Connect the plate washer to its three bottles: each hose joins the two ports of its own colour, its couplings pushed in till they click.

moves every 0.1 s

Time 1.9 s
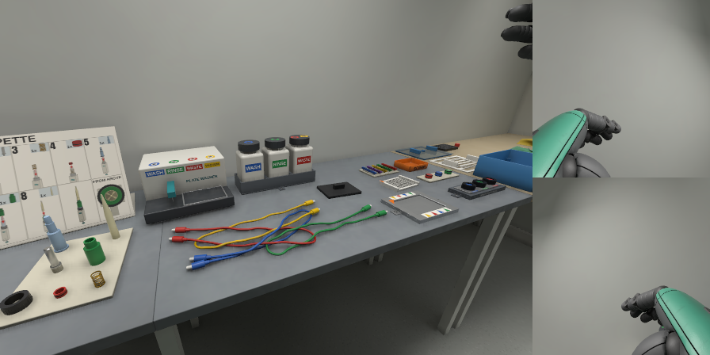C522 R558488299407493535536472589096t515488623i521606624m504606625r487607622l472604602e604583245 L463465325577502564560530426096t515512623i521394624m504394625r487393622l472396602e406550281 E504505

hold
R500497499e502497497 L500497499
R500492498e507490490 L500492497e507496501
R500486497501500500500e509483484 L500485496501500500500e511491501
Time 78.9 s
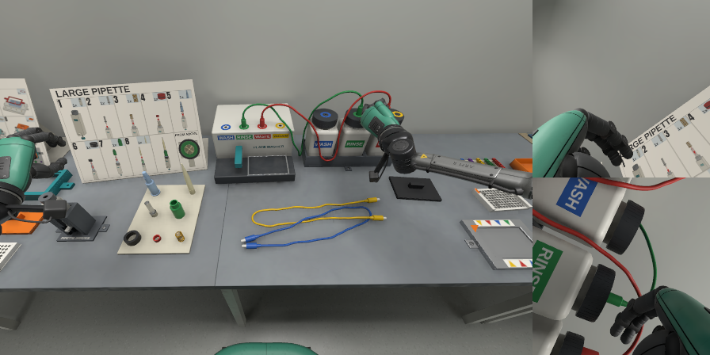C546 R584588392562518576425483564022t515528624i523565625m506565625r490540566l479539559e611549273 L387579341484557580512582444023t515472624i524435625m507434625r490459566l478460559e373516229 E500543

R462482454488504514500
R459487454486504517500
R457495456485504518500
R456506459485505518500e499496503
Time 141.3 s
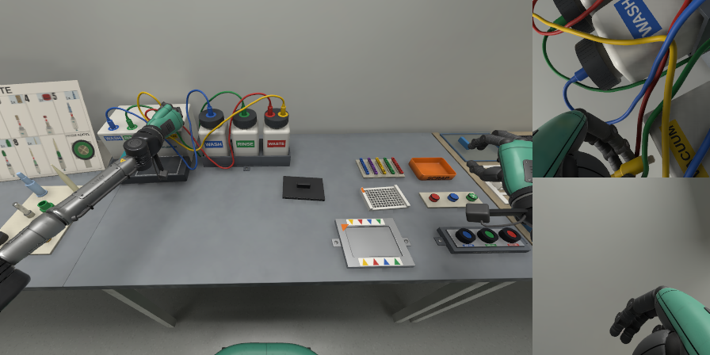C546 R613579338518558580513418556022t515528624i524565625m507565625r490540566l479539560e625511231 L421593404447511584417511446008t515464624i524441625m506442624r490457555l478458550e402577270 E500543

L500509500e503503501
L500511500e504504500
L499510501e506506500
L499509500e507507498
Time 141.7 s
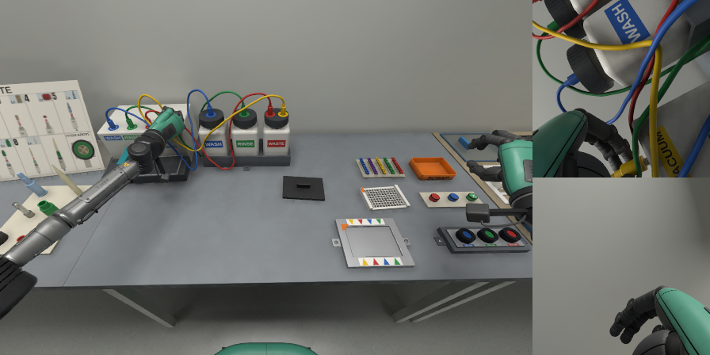C546 R613579338518557580513418556022t515528624i524565625m507565625r490540566l479539560e625511231 L421597404447511584417511446008t514464624i524441625m506442624r490457555l478458550e404579270 E500543

L498511499e506507497
L498510499e504505498
Le502503499
hold
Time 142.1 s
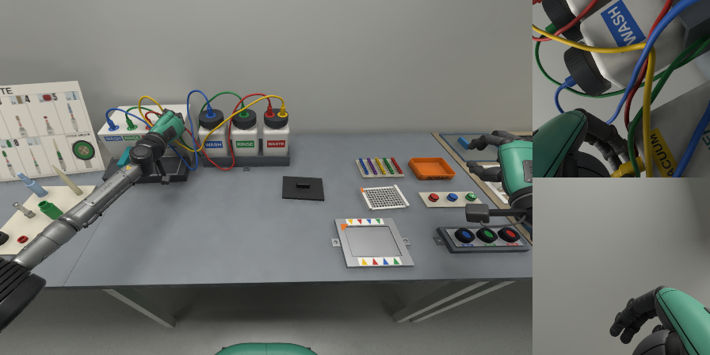C546 R613579338518557580513418556022t515528624i524565625m507565625r490540566l479539560e625512232 L421598404447510584417511446008t513464624i524441625m506442624r490457555l478458550e405581270 E500543

hold
L497512500t507464481i496520491m499516491r500501501l501501501
L495517499t510450465i494529485m499525485
L494520499t511449463i494530484m500525484
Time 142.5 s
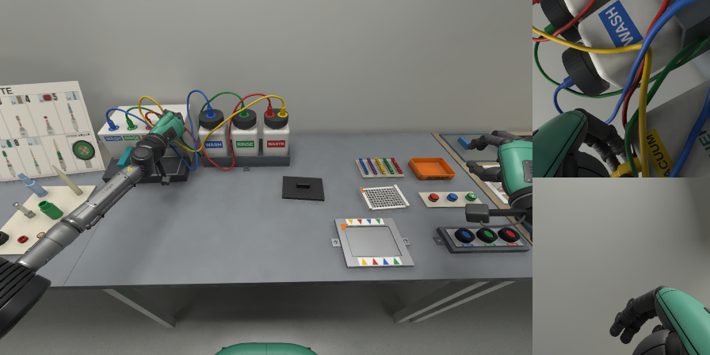C546 R613579338518557580513418556022t515528624i524565625m507565625r490540566l479539560e625512232 L420599405447510584416512446006t512462623i523441625m504442624r490457556l478459551e407582270 E500543

L494522499r499499500
L494523499497499501500t513450463i494531484m500527484l500499500
Li494532483
L494519499
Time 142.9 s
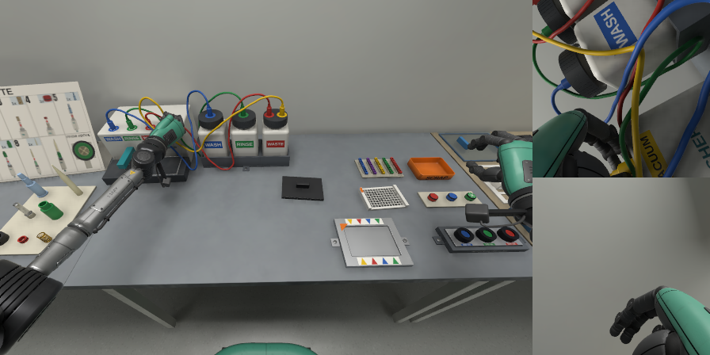C546 R613579338518557580513418556022t515528624i524565625m507565625r490540566l479539560e624512232 L420600405447508584417512446006t512461623i524440626m505440625r490457556l478458551e409585270 E500543

hold
Lt513450462m499529482r500500499
L495518500t512450464i494532484m499528483
L496513500t509460476i496525488m500521488r500501501l501501501
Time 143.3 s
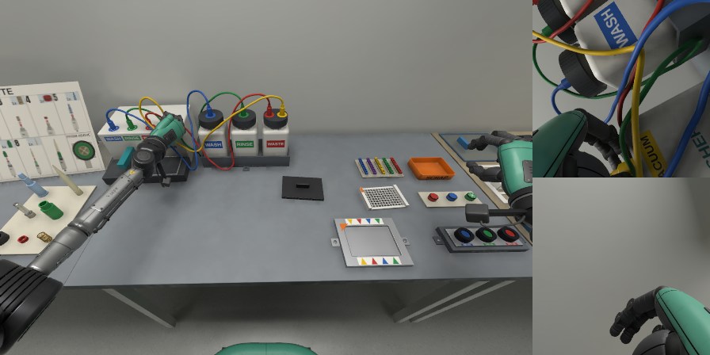C546 R613579338518557580513418556022t515528624i524565625m507565625r490540566l479539560e624512232 L420600405447509584417512446006t512461623i524440626m505440625r490457556l478458551e409585270 E500543

L498508500t505487494i499508496m500506496r500501503l501501503
L500504501t503508501i500497499m501496500r500502508l501502504
L501500501t503511501i500495499m501494500r500501505
Lt503512502m501494501l501502504
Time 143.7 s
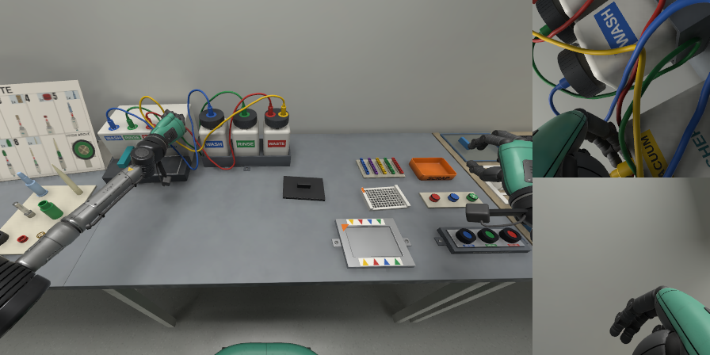C546 R613579338518558580512418556022t515528624i524565625m507565625r490540566l479539560e625511231 L421600404446511584417511445018t515469624i524437625m506435625r490459562l479460555e407582270 E500543

Lt502509501i500496500r500500502
Lt501506501i500496501m501500500
Lm500501500r500500502l500500502
L500500500t500501500
Li501498501r500501501
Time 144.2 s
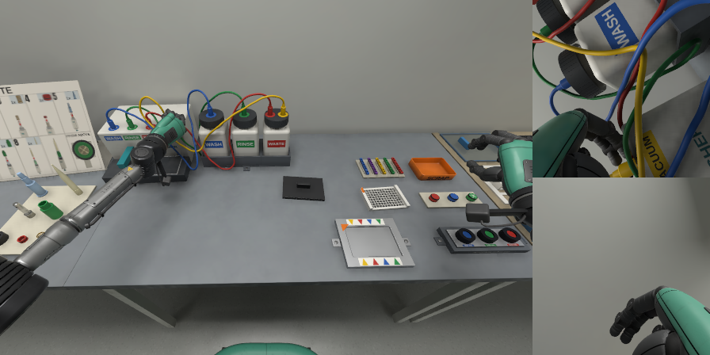C546 R613579338518557580513418556022t515528624i524565625m507565625r490540566l479539560e625511231 L421600404446511584417510445027t516476625i523434625m506434625r490459565l479461559e406581270 E500543

Lt500502500i501495501m500498500r500501501
L505498493t500508499i501489500m500492500
L510497484t500515499i501482500m500487500
L509488474501500496500t500518499i500477499m500484500
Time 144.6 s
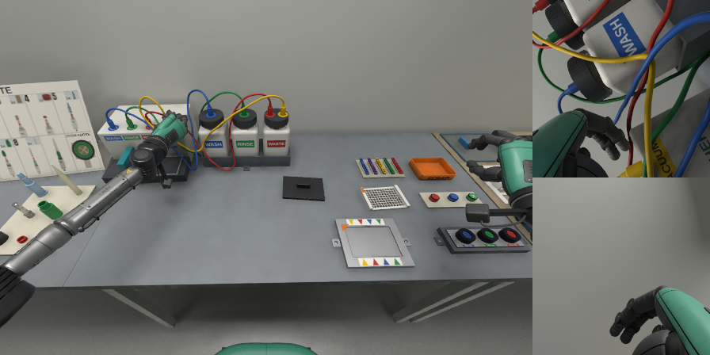C546 R613579338518558580513418556022t515528624i524565625m507565625r490540566l479539560e625511231 L423599400446511584417511445050t515486624i524420626m506424625r490460566l479461559e403580268 E500543

L502476468502498491500t500509500i500481498
L491467466503496486500t500502500i500495499
L482465468504495482500t500498501i500505501
L477471470505494479500i500508501
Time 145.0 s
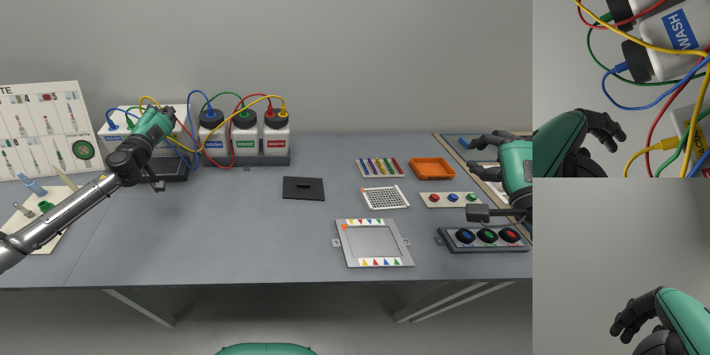C546 R613579338518557580512418556022t515528624i524565625m507565625r490540566l479539560e625511231 L419586386445519581424530442063t515492624i524412625m506415625r490460566l479461559e392577257 E500543

L477481472505493478500
L478488473505493478500
L478491474505493478500e492502473
L478493474506493478500e494502473
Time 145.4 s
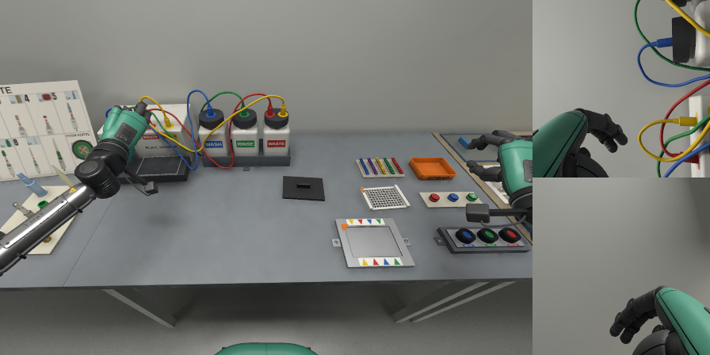C546 R613579338518558580513418556022t515528624i524565625m507565625r490540566l479539560e625511231 L410582374446532578444555438061t515491625i524415625m506415625r490460566l479461559e387577245 E500543

L478494474506493478500e496503472
L477494473505493478500
L477494473505493478500
L477494473505493478500
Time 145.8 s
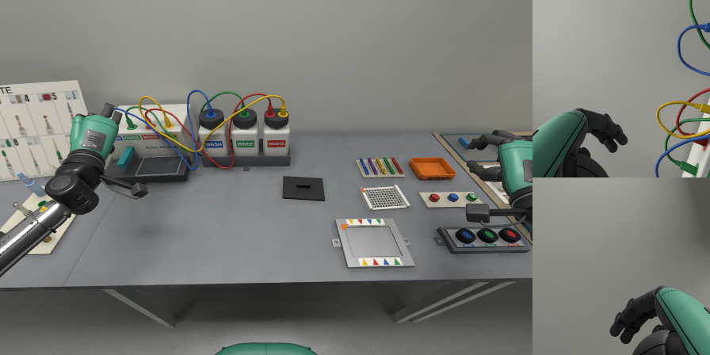C546 R613579338518557580512418556022t515528624i524565625m507565625r490540566l479539560e625511231 L401581363451543576471573439061t515491625i524415625m506415625r490460566l479461559e386577234 E500543

L477494473505493478500
L478494475505493479500
L479495477505493480500
L483496481504495484500e505503481
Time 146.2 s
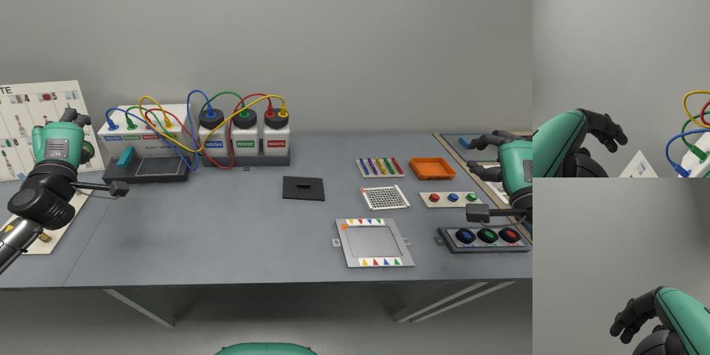C546 R613579338518557580513418556022t515528624i524565625m507565625r490540566l479539560e625511231 L393579353459552575499582443061t515491625i524415625m506415625r490460566l479461559e388580222 E500543

L488497487502496490500
L494498493501498495500
hold
hold
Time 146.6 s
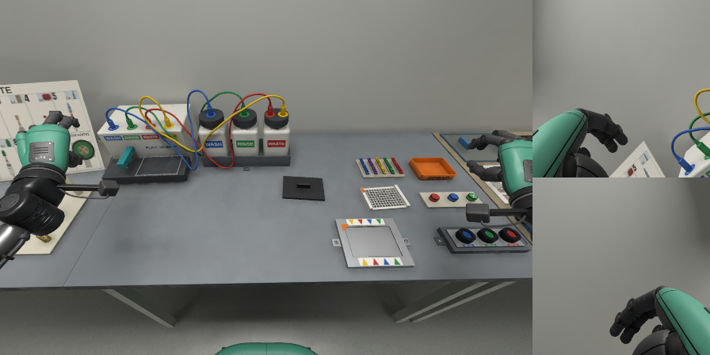C546 R613579338518558580513418556022t515528624i524565625m507565625r490540566l479539560e625511231 L391578350461554575506582444061t515491625i524415625m506415625r490460566l479461559e388579218 E500543

hold
hold
hold
hold
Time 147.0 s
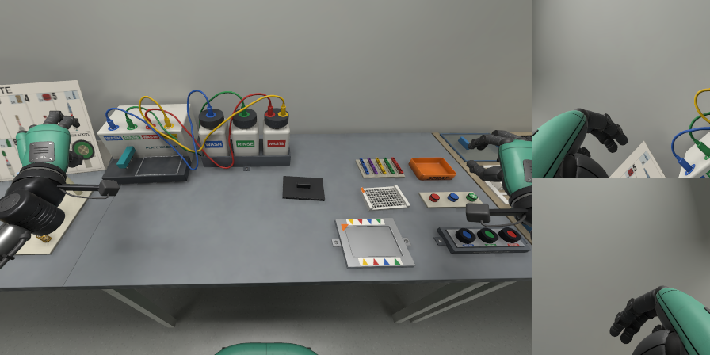C546 R613579338518557580513418556022t515528624i524565625m507565625r490540566l479539560e625511231 L391578350461554575506582444061t515491625i524415625m506415625r490460566l479461559e388579219 E500543

hold
hold
hold
hold
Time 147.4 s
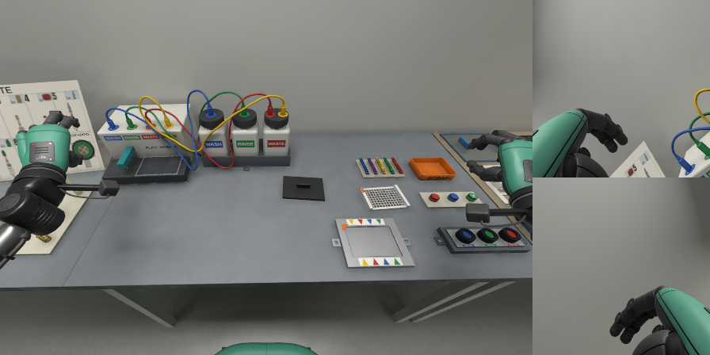C546 R613579338518557580513418556022t515528624i524565625m507565625r490540566l479539560e625511231 L391578350460554574506582444061t515491625i524415625m506415625r490460566l479461559e388579219 E500543

done
